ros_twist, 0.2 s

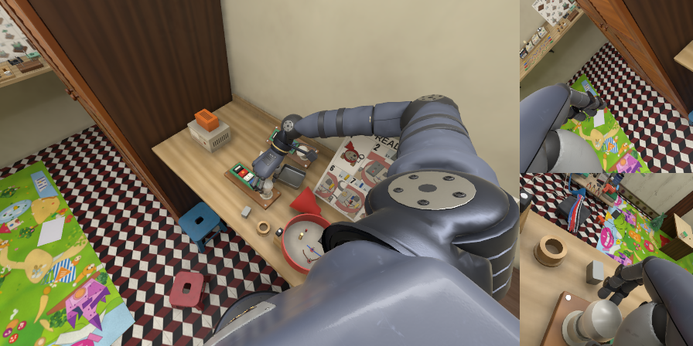R 414 -300 88, 0 0 -100, -4 100 0, 47, tips 14 16 124, 24 78 126, 6 77 125, -10 43 56, -22 41 51. L 472 185 515, 0 0 -100, -100 0 0, 96, tips 15 12 123, 21 -106 124, 4 -106 125, -13 -107 122, -28 -104 102. Base. Head -36 54. Camera 109 -44 696, 48 -35 -81, -59 -81 0

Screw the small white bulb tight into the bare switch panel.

right_twist: {linear: {x: 0.003, y: 0.000, z: 0.001}, angular: {x: 0.01, y: 0.00, z: 2.20}}
right_gripper: {position: 0.049}
right_thumb: {thumb_x: 0.000, thumb_y: 0.000, thumb_z: 0.000}
right_index: {index_x: 0.000, index_y: 0.000, index_z: 0.000}
right_middle: {middle_x: 0.000, middle_y: 0.000, middle_z: 0.000}
right_ring: {ring_x: 0.001, ring_y: -0.011, ring_z: 0.021}
right_little: {little_x: -0.002, little_y: 0.000, little_z: 0.015}
left_twist: {linear: {x: 0.000, y: 0.000, z: 0.000}, angular: {x: 0.00, y: 0.00, z: 0.00}}
left_gripper: {position: 0.096}
left_thumb: {thumb_x: 0.000, thumb_y: 0.000, thumb_z: 0.000}
left_index: {index_x: 0.000, index_y: 0.000, index_z: 0.000}
left_middle: {middle_x: 0.000, middle_y: 0.000, middle_z: 0.000}
left_ring: {ring_x: 0.000, ring_y: 0.000, ring_z: 0.000}
left_little: {little_x: 0.000, little_y: 0.000, little_z: 0.000}
cmd_vel: {linear: {x: 0.000, y: 0.000}, angular: {z: 0.00}}
head: {pan: 0.00, tilt: 0.00}
